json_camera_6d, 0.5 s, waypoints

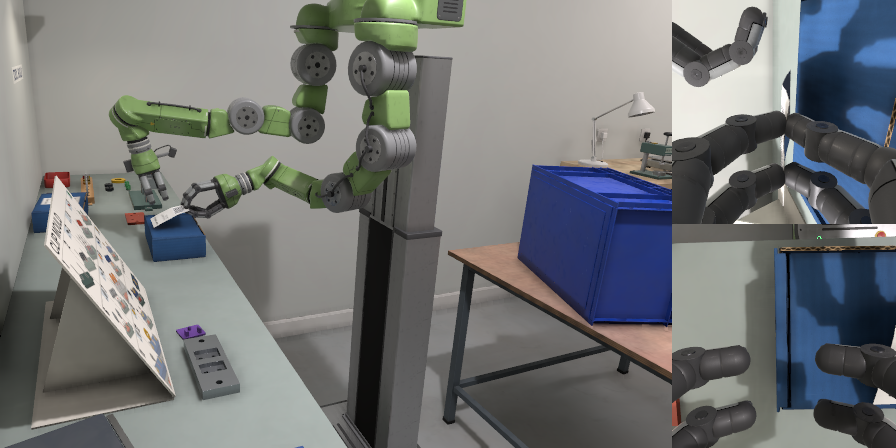R -502 -65 1502, 19 90 39, 42 28 -86, 34, tips 18 -25 131, 18 25 130, -18 25 131, -18 -25 131. L -402 -48 1438, -87 39 -31, 25 88 41, 0, tips 17 6 145, 18 -5 145, -18 -6 144, -18 7 146. Base. Camera 505, 5 -95 -29
{"right": {"position": [-0.502, -0.065, 1.502], "rotation": [0.889, -0.326, 0.321, 0.416, 0.285, -0.863], "gripper": 0.034, "thumb": [0.018, -0.025, 0.131], "index": [0.018, 0.025, 0.130], "middle": [-0.018, 0.025, 0.131], "ring": [-0.018, -0.025, 0.131]}, "left": {"position": [-0.402, -0.048, 1.438], "rotation": [-0.427, -0.279, 0.860, 0.251, 0.877, 0.409], "gripper": 0.000, "thumb": [0.017, 0.006, 0.145], "index": [0.018, -0.005, 0.145], "middle": [-0.018, -0.006, 0.144], "ring": [-0.018, 0.007, 0.146]}, "base": [0.000, 0.000, 0.000]}

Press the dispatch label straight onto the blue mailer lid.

{"right": {"position": [-0.458, -0.012, 1.430], "rotation": [0.886, -0.338, 0.317, 0.418, 0.288, -0.861], "gripper": 0.034, "thumb": [0.018, -0.025, 0.131], "index": [0.018, 0.025, 0.131], "middle": [-0.018, 0.025, 0.131], "ring": [-0.018, -0.025, 0.131]}, "left": {"position": [-0.402, -0.031, 1.442], "rotation": [-0.427, -0.284, 0.858, 0.258, 0.872, 0.417], "gripper": 0.000, "thumb": [0.017, -0.002, 0.141], "index": [0.018, 0.006, 0.140], "middle": [-0.018, 0.003, 0.139], "ring": [-0.018, 0.001, 0.144]}, "base": [0.000, 0.000, 0.000]}
